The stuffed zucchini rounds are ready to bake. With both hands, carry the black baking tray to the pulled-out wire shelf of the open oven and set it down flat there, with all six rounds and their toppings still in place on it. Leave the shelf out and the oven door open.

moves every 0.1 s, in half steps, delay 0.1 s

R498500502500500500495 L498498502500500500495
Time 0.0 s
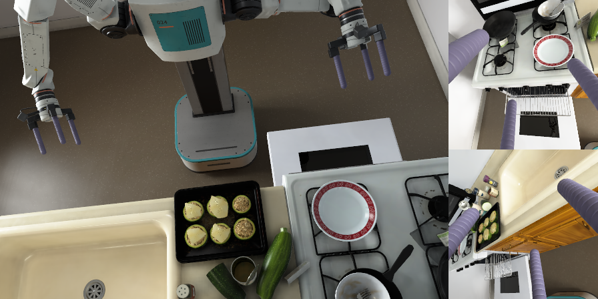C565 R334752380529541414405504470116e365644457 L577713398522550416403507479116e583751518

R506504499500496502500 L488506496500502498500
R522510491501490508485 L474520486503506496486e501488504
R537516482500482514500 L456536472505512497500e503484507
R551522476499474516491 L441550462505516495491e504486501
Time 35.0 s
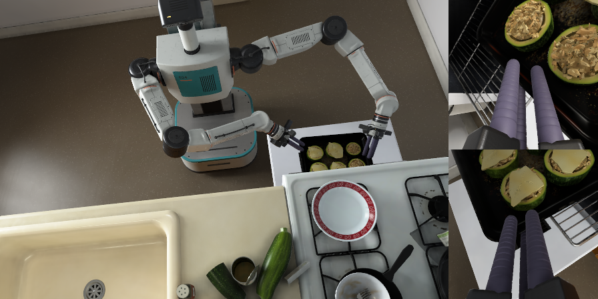C565 R550882424576557469504448414016e413817412 L621882409471561426423531556020e583801528

R506530412 L504530414
R507532410 L504532414
R506530412 L504532414
R504530414 L502532415
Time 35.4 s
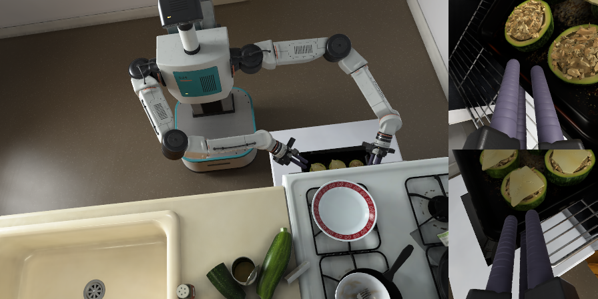C565 R553890405576557470505448414016e411822412 L623890389471561426423531556020e587809511

R505528422 L501528423
R503524434 L501522435
R502516452 L500516453
R502508466 L499510467
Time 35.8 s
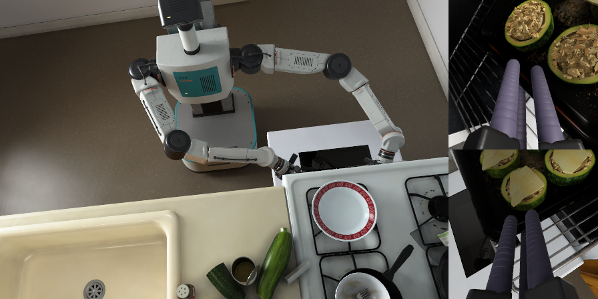C565 R554897388576557470504448414016e413825413 L625897373471561426423531556020e586816492

R501502482 L497502483
L495498495
hold
hold
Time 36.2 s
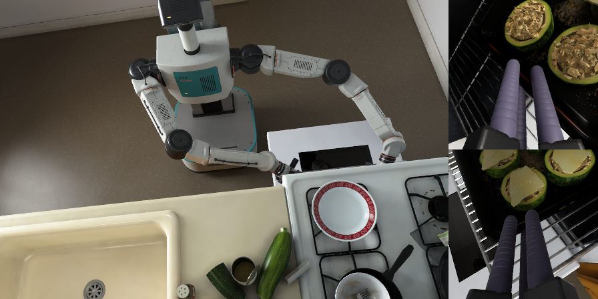C565 R554899385576557469504448415016e414826414 L625899370471561426423531556020e585819486

hold
R498494500
hold
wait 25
R498498500 L493498503
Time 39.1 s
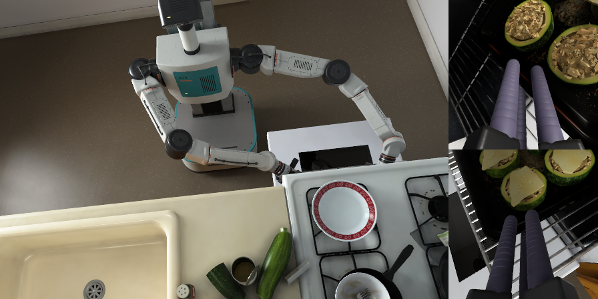C565 R554899385576557469504448415016e414826414 L625899370471561426423531556020e585819486

R498502500 L495502503
R498504502 L495506503
R498506502 L493508503
R498506500 L493508503
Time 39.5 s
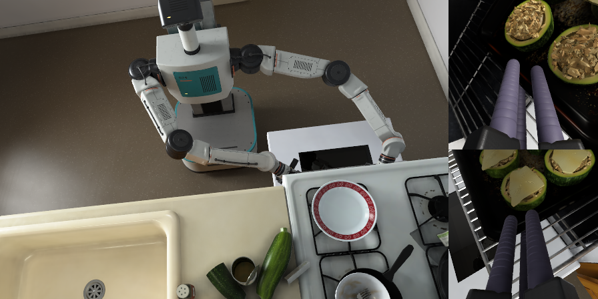C565 R554900385576557469504448415016e414827414 L625900370471561426423531556020e584819485

R498506500 L494506501
R498506500 L494506501
R498506502 L494508501
R498506502 L495508503
